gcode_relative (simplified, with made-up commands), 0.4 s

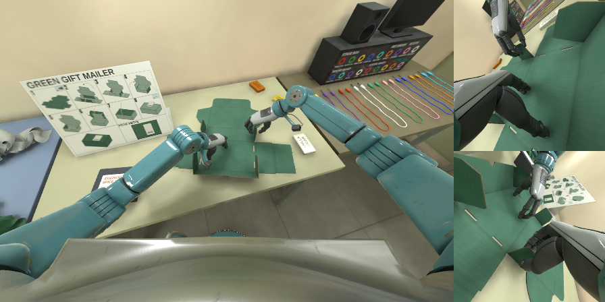R 563 -129 56, 17 -1 -99, 6 100 1, 22, tips 16 30 124, 21 65 125, 4 68 125. L 475 41 16, 4 1 -100, -75 66 -3, 89, tips 14 7 124, 21 -97 127, 4 -96 125. Base. Head 0 57. Camera 131 0 565, 54 0 -84, 0 -100 0

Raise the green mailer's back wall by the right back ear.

T1 G91 G1 X-0.4 Y-0.2 Z-0.1 A0.2 B-0.2 C0.1 S13.9
T1 M100 (thumb) -0.9 2.7 0.8
T1 M100 (index) 0.0 -4.0 -0.1
T1 M100 (middle) 0.0 -5.5 -0.5
T2 G91 G1 X0.0 Y0.0 Z0.0 A0.0 B0.0 C0.0 S73.9
